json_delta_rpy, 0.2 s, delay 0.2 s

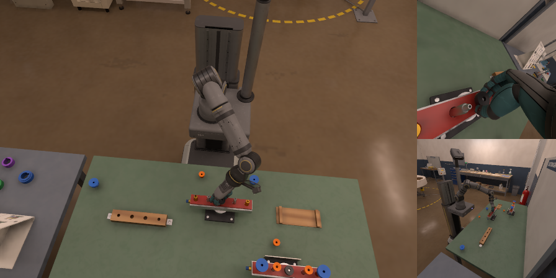R 525 81 115, -1 2 -100, 56 -83 -2, 23, tips 10 21 104, 18 56 105, 3 57 105. Base. Camera 900 58 1109, -54 -5 -84, -11 99 1

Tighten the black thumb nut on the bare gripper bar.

{"arm": {"position": {"x": 0.4, "y": -0.2, "z": -1.0}, "rotation": {"roll": -0.1, "pitch": 0.1, "yaw": -17.0}, "grip": 0.10, "thumb": {"thumb_x": -2.2, "thumb_y": -8.2, "thumb_z": 3.1}, "index": {"index_x": 0.6, "index_y": 4.6, "index_z": 2.3}, "middle": {"middle_x": -0.3, "middle_y": 1.2, "middle_z": 0.3}}}
